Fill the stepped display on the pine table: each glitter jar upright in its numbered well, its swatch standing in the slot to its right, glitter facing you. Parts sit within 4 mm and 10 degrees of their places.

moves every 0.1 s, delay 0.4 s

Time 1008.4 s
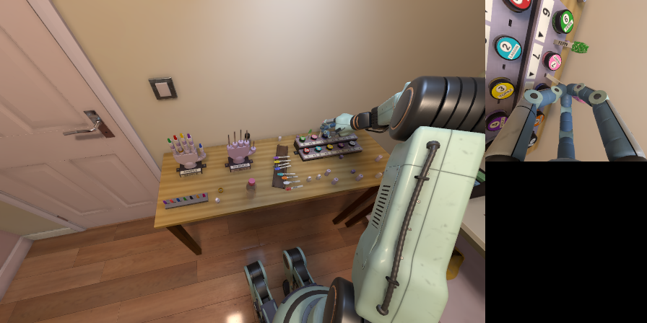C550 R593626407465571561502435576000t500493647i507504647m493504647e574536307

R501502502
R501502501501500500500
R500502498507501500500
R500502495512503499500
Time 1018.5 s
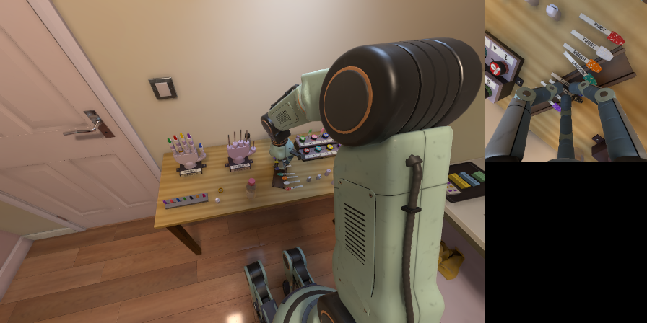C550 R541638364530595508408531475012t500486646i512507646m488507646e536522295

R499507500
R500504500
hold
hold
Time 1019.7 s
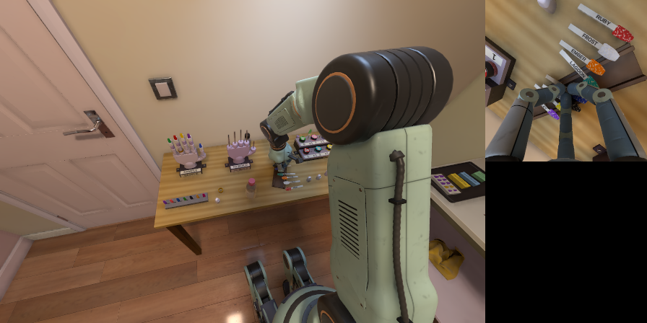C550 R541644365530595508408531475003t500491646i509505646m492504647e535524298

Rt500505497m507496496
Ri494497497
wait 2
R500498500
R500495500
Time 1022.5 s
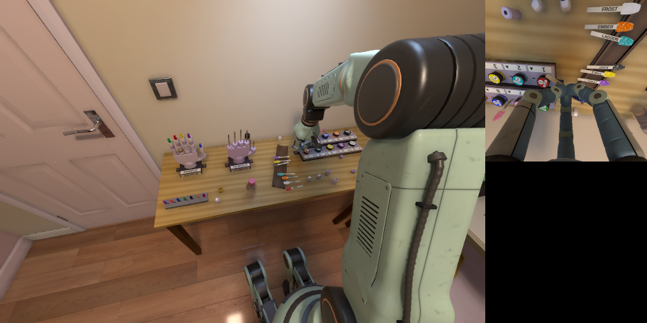C550 R562624379503599513408498539000t500493647i507504647m493504647e550521296

R537495522509522517500
R537496521509521517500t500504498
R537498521509521517500
R537502522510520517500
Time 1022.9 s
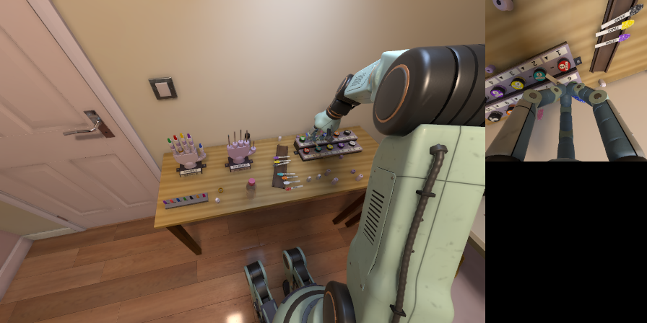C550 R577620389486596526431472567000t500492647i507504647m493504647e560525300

R535505522510519517500
R532509520509516515500
R527513518507513513500
R519514514505509509500
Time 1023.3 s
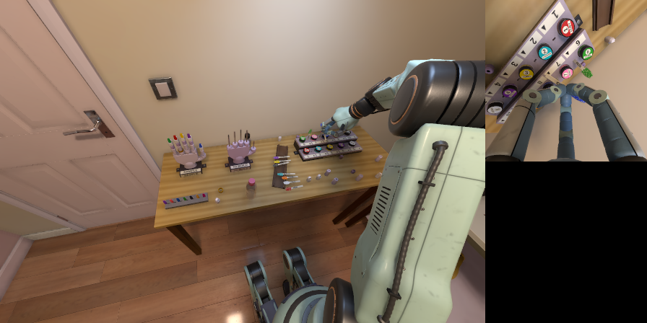C550 R593619399473586544466449579000t500492647i507504647m493503647e571531304

R511510508503504505500
R504505504
hold
hold
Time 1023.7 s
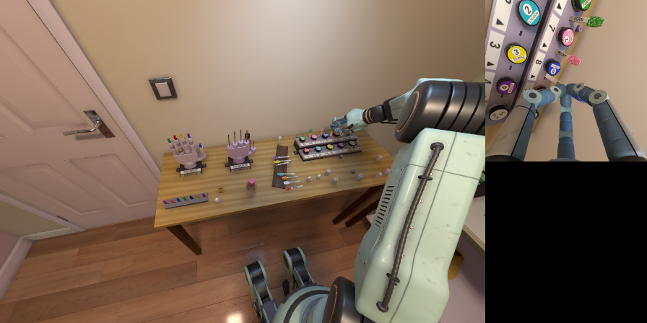C550 R606623408467574559496436577000t500492647i507504647m493503647e581540308

hold
hold
hold
R499500500
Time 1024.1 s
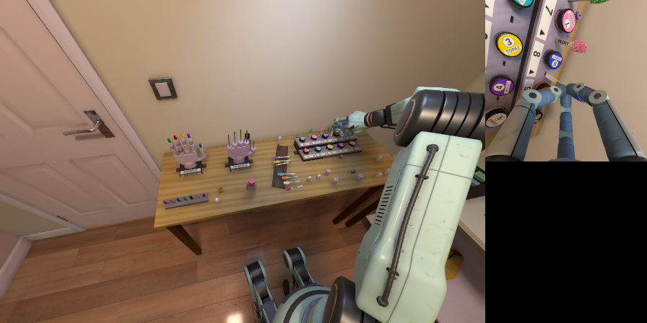C550 R608625410466571561499435576000t500492647i507504647m493503647e582541309

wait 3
R501504502500502502500
R501507503500502503500
R501507503500501502500
R501504503
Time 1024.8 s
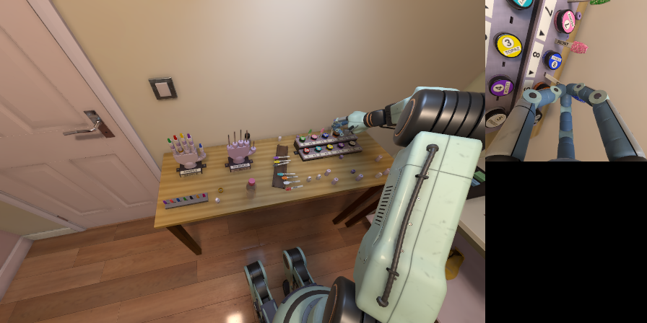C550 R607625410466572561499435576000t500492647i507504647m493503647e582541309

R501503502
R501503502
R501502502
R501502501501501500500
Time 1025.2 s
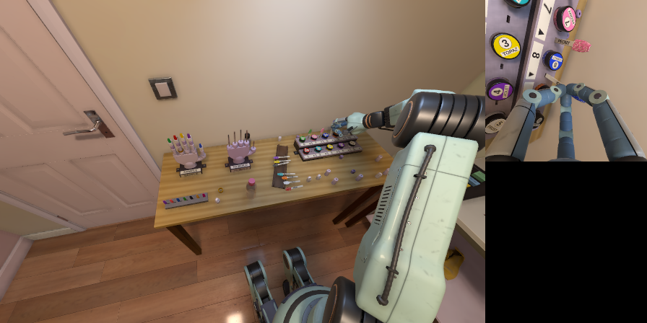C550 R608627411466571562503435576000t500492647i507504647m493503647e583543310

R500501499506502500500
R500501495512502499500
R499501492513503496500
R498501490512503493500
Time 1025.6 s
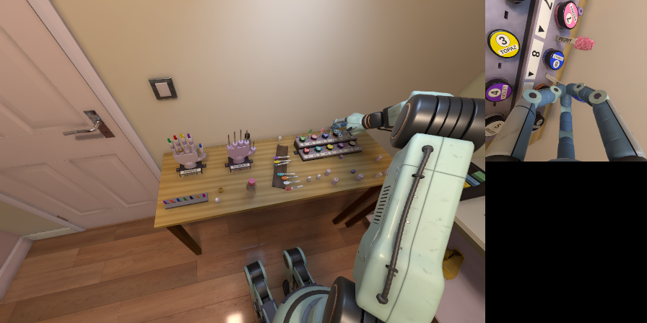C550 R608628412466570562503435576000t500492647i507504647m493503647e583545311

R496502490508501490500m506498497
R496503490504500489500
R496504493502500490500
R497504494501500492500
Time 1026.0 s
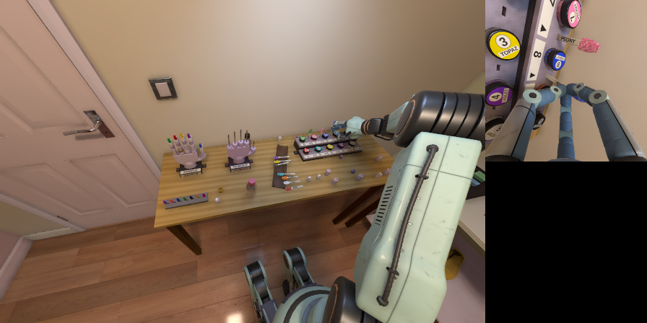C550 R608628410471561574503423564000t500492647i507504647m493503647e581540308

R498505496501500495500
R499504498
hold
hold
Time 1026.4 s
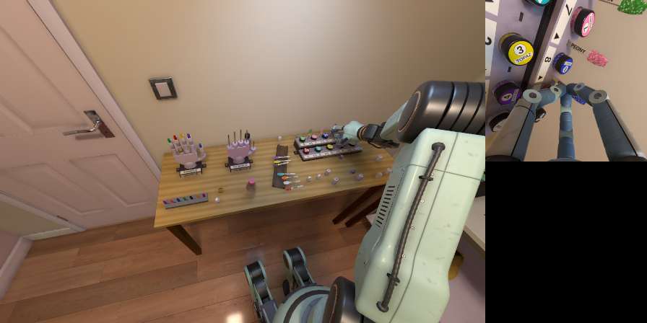C550 R607629407480559578492420559000t500492647i507504647m493504647e577536306

hold
Rt500503498i495498497m505498497
Rt500499499i499500498m500501498
Rt500494500i504502499m495503499
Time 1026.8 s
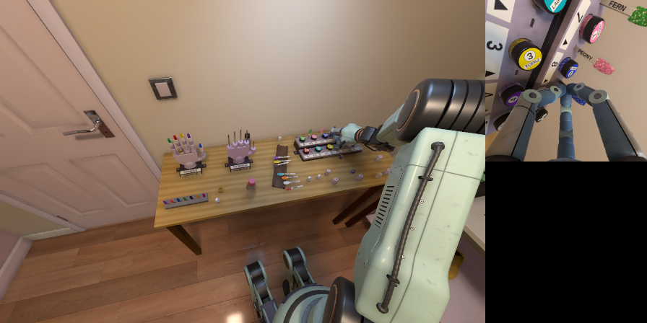C550 R607631406482559579489419558000t500492647i507504647m493504647e577536306

Rt500493501i505503500m494504500
Rt500494500
Rt500498500
R500499498m499500500
R501496495
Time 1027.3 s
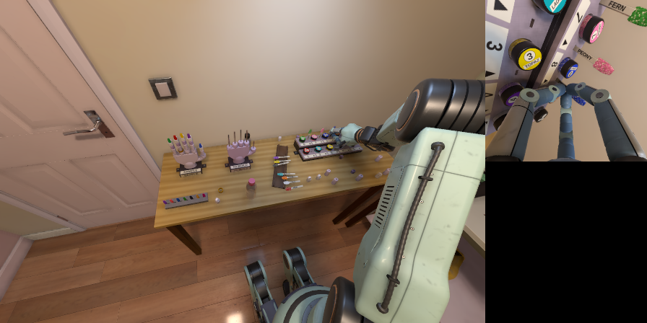C550 R607631406482559579489419558007t500488646i509505646m490506646e577536306

R500491490499499499500
R496485485498497499500
R489482481496494498500t500501500m501500500
R480484481493490496500
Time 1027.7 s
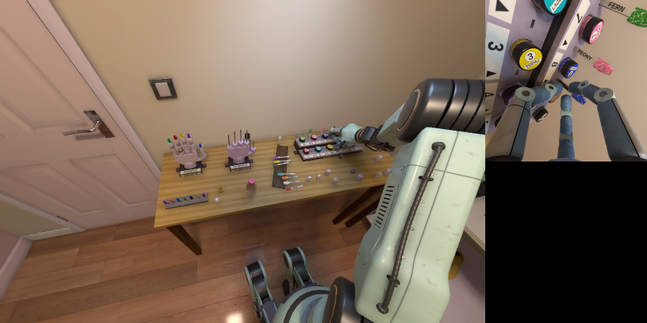C550 R607630405482559579489419558013t500485646i512507647m487507647e577535306

R472487482491486494500
R468490483489483493500
R466494483487482492500
R465496483486481490500
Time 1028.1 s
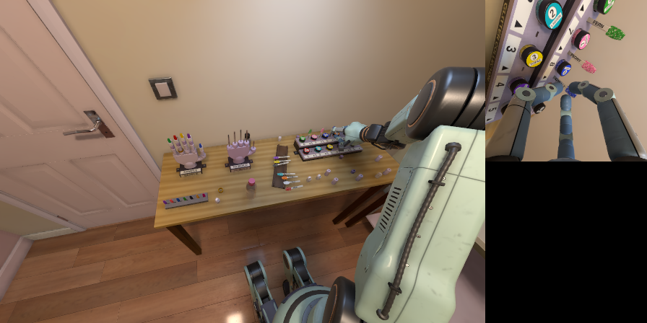C550 R602623397478564573481423562012t500486646i512507647m488507647e573528300

R464498484486481489500
R465499484486481488500
R465500484487482486500
R464501484487481485500
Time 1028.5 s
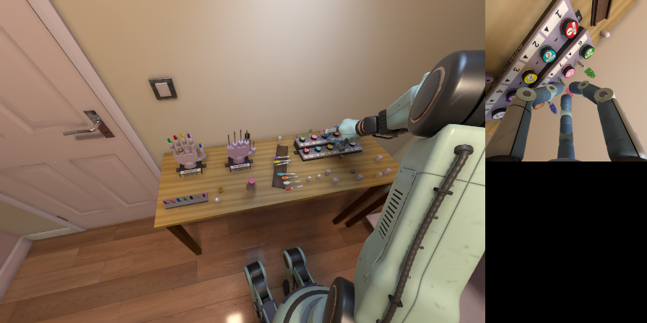C550 R587621389470579554456439565012t500486646i512507647m488507647e565522296

R465503483487481485500
R466504483488481484500
R464505483489480482500
R463505483489480481500
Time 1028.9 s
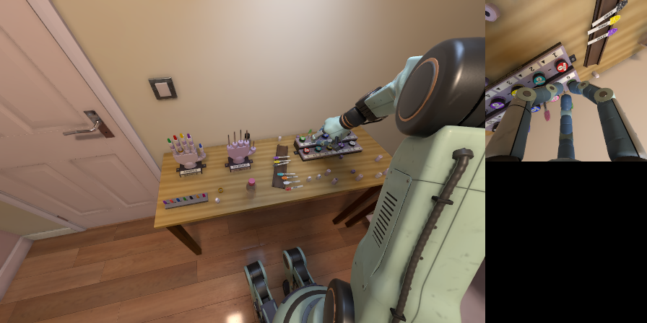C550 R572621381476593529428463559012t500486646i512507647m488507647e557519293

R464508482490479481500
R465510483492478481500
R467512484493479481500
R469515485494481482500
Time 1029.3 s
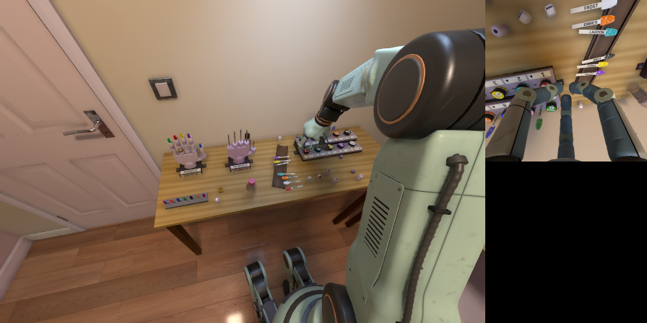C550 R557623372496599509408493538012t500486646i512507647m488507647e548518292

R476515489495485487500
R484513492496490492500
R492509496497494496500
R497504498
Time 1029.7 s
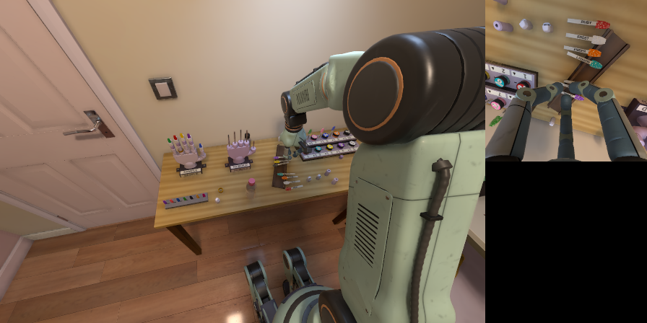C550 R544628365523597502403523507012t500486646i512507647m488507647e539519292

hold
R500500500
hold
R501502498
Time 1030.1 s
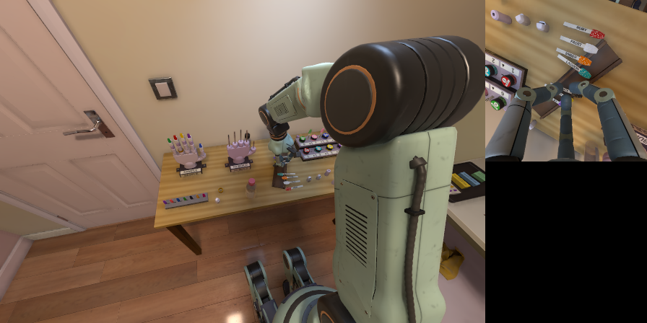C550 R539632363531595501405531496012t500486646i512507647m488507647e536521294

R503505495
R505510490500501500500
R507515485
R507518486500501500500
R505518491
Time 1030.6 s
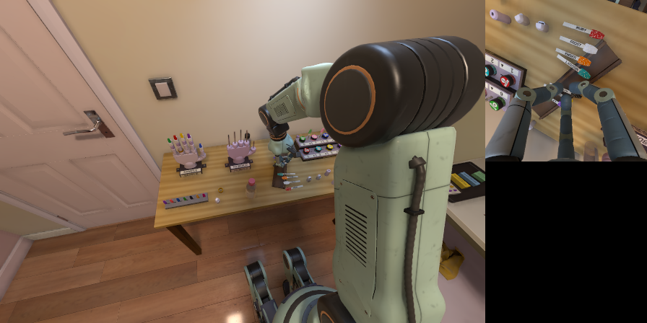C550 R540633362531595501405531496012t500486646i512507647m488507647e536521293

R503515495
R501510498
R500506500
R499503500
